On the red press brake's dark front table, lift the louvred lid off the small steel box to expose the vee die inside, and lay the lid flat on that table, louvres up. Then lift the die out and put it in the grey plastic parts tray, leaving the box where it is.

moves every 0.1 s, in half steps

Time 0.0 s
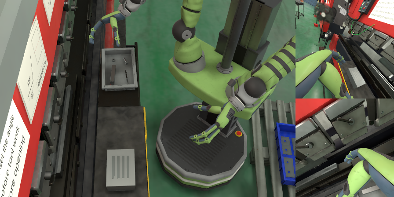C550 R453743529482560422410521537118t515472641i523610644m506610644e563674612 L546748427419556515513492599118t515527641i523390644m506390644e666675492

hold
Lt500501499i500498499
Lt500507496i500491495m500495497
Lt500514492i500483489m500488493
Lt500519487i500483487m500486490
Lt500515488i500487490m500486489
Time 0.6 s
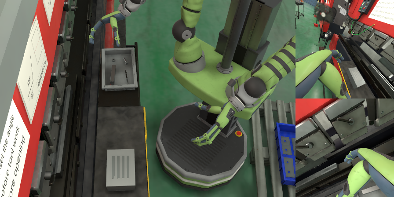C550 R453743529482560422410521537118t515472641i523610644m506610644e563674612 L546748427419556515513492599118t515542633i523374634m506379637e666675492

Li500491493m500490492
Lt500504495m500491493
Lm500494496
Lt500501500i500501501m500499500
L494502498496504498500t500495506i500507506m500507507
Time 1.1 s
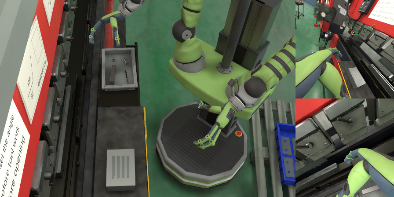C550 R453743529482560422410521537118t515472641i523610644m506610644e563674612 L546748427419556515513492599118t515551624i523366627m506366627e666675492

L482508495492508495500t500489511i500512510m500512510
L465518490483516491500t500489509i500513509m500512509
R500498502 L449526488477522486500t500489506i500513508m500511507
L441532484473526484500t500496502i500505504m500506504
L435536485469528482500t500499501i500504503m500504503
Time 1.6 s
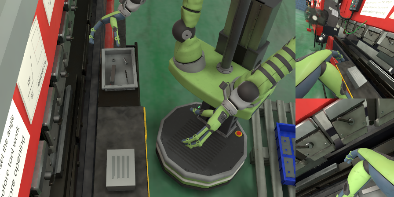C550 R453743529482560422410521537118t515472641i523610644m506610644e563674612 L539753425425564517524503597118t515536636i523383640m506383640e659675484

L435536485469530482500m500502501
L433536485469530482500
L435536485469530482500t500499500
L433536485469528482500t500498501
L435536485469528482500t500497501
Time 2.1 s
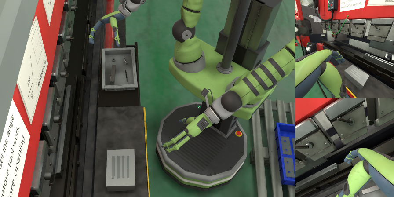C550 R453743529482560422410521537118t515472641i523610644m506610644e563674612 L526762421439578516547519587118t515535637i523385641m506385641e646677470

L433534487469528482500t500499500i500502500m500501500
L435536487469530482500t500492503i500506501m500503500
L433536489467530482500t500499501i500499500m500499500
L435536487467530482500m500499500
L435536488469530482500
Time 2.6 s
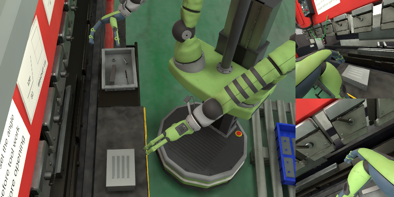C550 R453743529482560422410521537118t515472641i523610644m506610644e563674612 L512770418453588508567529568118t515532639i523385641m506385641e631680461

L435536488469528482500i500499500
L435538488469528482500
L435538488469528482500
L435538488469530482500
L435538488469530482500
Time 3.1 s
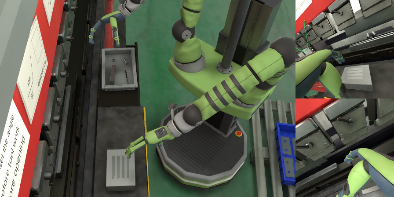C550 R453743529482560422410521537118t515472641i523610644m506610644e563674612 L498779414467594496584531545118t515533638i523384641m506385641e615686456

L435538488467530482500
L435538488467530482500
L435538490467530482500
L437538488469530482500
L439538488469528482500
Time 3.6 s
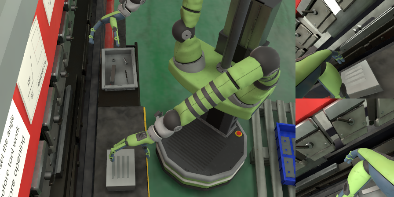C550 R453743529482560422410521537118t515472641i523610644m506610644e563674613 L485788410478595480595526517118t515533638i523384641m506385641e599693453

L445534490473526484500
L455526493477520488500
L472516496485514493500
hold
L498502500
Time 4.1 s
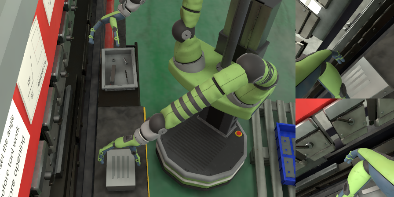C550 R453743529482560422410521537118t515472641i523610644m506610644e563674613 L476793408483593469598518500118t515533638i523384641m506385641e590700452

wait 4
L504496502
hold
hold
hold
L502500500
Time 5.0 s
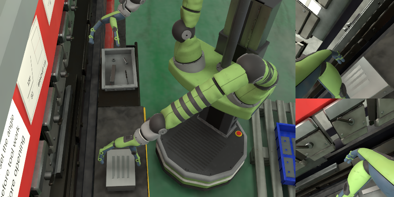C550 R453743529482560422410521537118t515472641i523610644m506610644e563674613 L476793408482593469598519500118t515533638i523384641m506385641e590700452

L502518498
L502538498498500498500
L502558498
L500564498
L500560498
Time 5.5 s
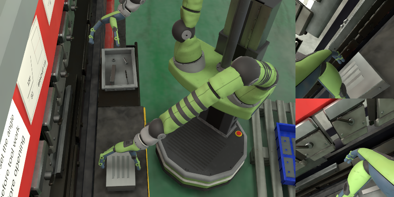C550 R453743529482560422410521537118t515472641i523610644m506610644e563674613 L476803407483593468598518500118t515533638i523384641m506385641e586703451

L500548500
L502528500
L502512502
hold
hold
hold
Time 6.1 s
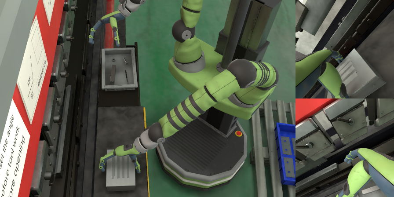C550 R453743529482560422410521537118t515472641i523610644m506610644e563674613 L476808407483593468598518500118t515533638i523384641m506385641e583705451

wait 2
Lt500497501i500507503m500505503
Li500513502m500511502
Lt500498501i500513502m500512502
Lt500501500i500511501m500511501
Lt501500500i500501500m500500501
Lt500487505i499508501m500503500
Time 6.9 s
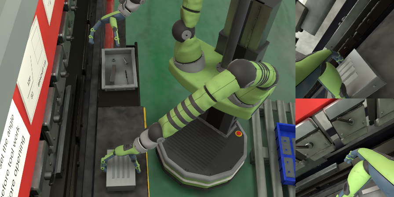C550 R453743529482560422410521537118t515472641i523610644m506610644e563674613 L476808407483593468598518500118t515534638i523395644m506395644e583705451

Lt501473508i499515501m500507500
Lt500467509i499523501m500512500
L502488502i499524501m500513500
L500466502t500480504i498528501m500516499
L497446520t500481504
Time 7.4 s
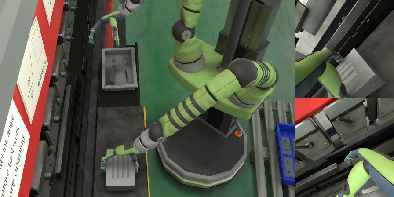C550 R453743529482560422410521537118t515472641i523610644m506610644e563674613 L477806407484593468599517500113t516520643i523393643m507393644e584705451

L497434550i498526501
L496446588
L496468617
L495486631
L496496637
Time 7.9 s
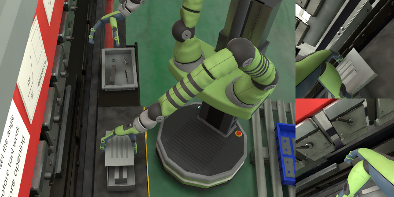C550 R453743529482560422410521537118t515472641i523610644m506610644e563674613 L475798427483593468598518500113t516519643i523392643m506391643e583695466

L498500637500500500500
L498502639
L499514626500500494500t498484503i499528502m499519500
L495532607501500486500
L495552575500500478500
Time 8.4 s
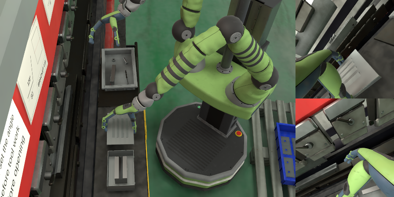C550 R453743529482560422410521537118t515472641i523610644m506610644e563674613 L474802454487594469599514500094t514513645i523406645m506402644e576691492

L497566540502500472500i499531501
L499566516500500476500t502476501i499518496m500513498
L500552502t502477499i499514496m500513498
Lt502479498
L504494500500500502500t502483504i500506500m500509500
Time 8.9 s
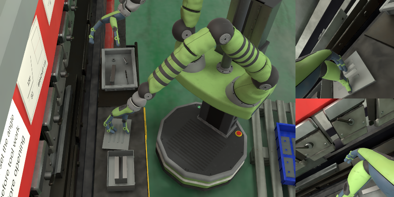C550 R453743529482560422410521537118t515472641i523610644m506610644e563674612 L473811457499595469600502500045t512487646i521432640m505422642e568696496

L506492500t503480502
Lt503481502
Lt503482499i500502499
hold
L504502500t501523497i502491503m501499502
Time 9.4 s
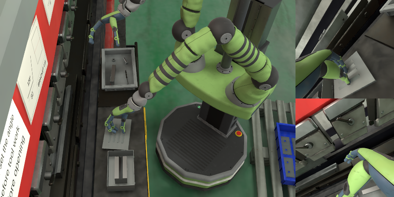C550 R453743529482560422410521537118t515472641i523610644m506610644e563674613 L473810457498595469600502500021t515468648i521437640m505427642e569695496

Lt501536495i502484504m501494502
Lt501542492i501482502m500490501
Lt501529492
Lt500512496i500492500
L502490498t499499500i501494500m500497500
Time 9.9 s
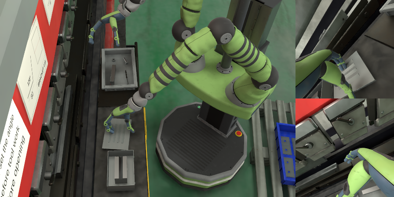C550 R453743529482560422410521537118t515472641i523610644m506610644e563674612 L474810457497595469600503500077t516509643i523417643m506417644e569695496

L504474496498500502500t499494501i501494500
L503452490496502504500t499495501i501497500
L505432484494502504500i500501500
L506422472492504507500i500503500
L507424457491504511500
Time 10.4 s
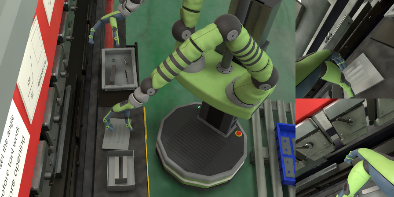C550 R453743529482560422410521537118t515472641i523610644m506610644e563674613 L474799453494594466600506498073t515503644i523415643m506416644e574691495

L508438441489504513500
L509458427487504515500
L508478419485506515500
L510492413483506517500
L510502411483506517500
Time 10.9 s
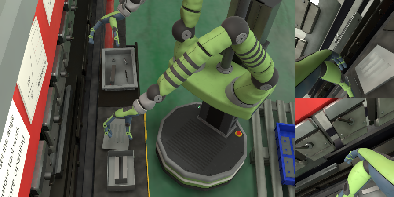C550 R453743529482560422410521537118t515472641i523610644m506610644e563674613 L475792437483588457598516494073t515503644i523415643m506416644e579689488

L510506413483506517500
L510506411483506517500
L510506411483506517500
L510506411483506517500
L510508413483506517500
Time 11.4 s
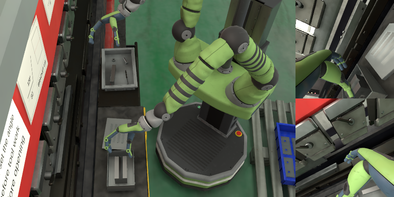C550 R453743529482560422410521537118t515472641i523610644m506610644e563674613 L475793418470580447595527487073t515503644i523415643m506416644e579692479

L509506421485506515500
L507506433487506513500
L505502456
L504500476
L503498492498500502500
